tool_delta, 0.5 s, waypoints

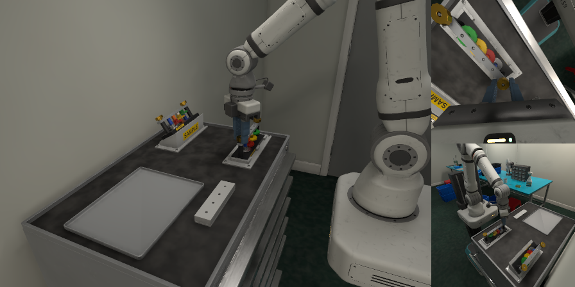R 66 377 773, 0 100 0, 52 0 -85, 26. Base. Camera 457, -1 46 89, 100 2 0

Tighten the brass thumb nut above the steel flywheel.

R500500500500499510475
